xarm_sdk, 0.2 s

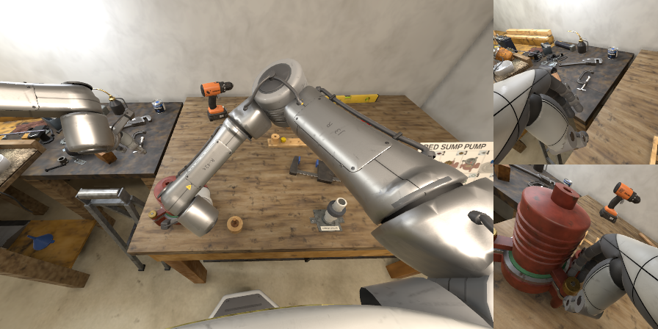R 462 125 87, 8 13 -99, 100 3 8, 31, tips 15 27 134, 26 74 135, 7 74 135, -11 43 71. L 625 298 261, 32 -28 -91, -67 -74 0, 31, tips 15 -27 134, 25 -75 135, 7 -74 135, -11 -44 71. Base. Camera 134 -8 689, 65 -9 -76, -14 -99 0
right.set_servo_cartesian([461.9, 124.8, 86.7, 175.2, -7.1, 92.5])
right.set_gripper_position(250)
right.move_thumb(14.7, 27.1, 134.2)
right.move_index(26.0, 73.5, 134.8)
right.move_middle(6.9, 74.3, 135.0)
right.move_ring(-10.9, 43.2, 71.0)
left.set_servo_cartesian([625.3, 297.6, 261.0, -179.7, -25.1, -42.3])
left.set_gripper_position(255)
left.move_thumb(14.7, -27.2, 133.9)
left.move_index(25.3, -74.5, 135.2)
left.move_middle(6.5, -74.4, 134.6)
left.move_ring(-10.8, -43.9, 71.0)
base.move(0.0, 0.0, 0.0)

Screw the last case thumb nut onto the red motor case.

right.set_servo_cartesian([462.9, 124.8, 86.8, 175.2, -7.2, 92.4])
right.set_gripper_position(183)
right.move_thumb(15.7, 31.6, 134.2)
right.move_index(26.0, 71.1, 134.8)
right.move_middle(6.9, 70.8, 135.0)
right.move_ring(-10.9, 43.8, 70.2)
left.set_servo_cartesian([625.2, 297.8, 261.0, -179.6, -25.0, -42.3])
left.set_gripper_position(254)
left.move_thumb(14.4, -27.3, 133.9)
left.move_index(25.5, -74.8, 135.2)
left.move_middle(6.0, -75.0, 134.7)
left.move_ring(-10.8, -44.0, 70.7)
